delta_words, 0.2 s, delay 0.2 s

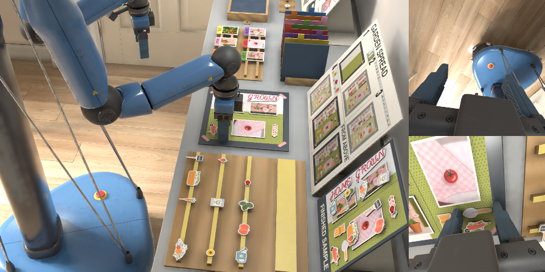R 54 934 1065, 0 100 0, -12 0 -99, 54. L -205 915 1457, 0 100 0, 23 0 -97, 94. Base. Camera 953, 0 67 74, 100 0 0

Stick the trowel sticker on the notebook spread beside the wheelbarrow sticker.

R up 5 close 23 B500500500
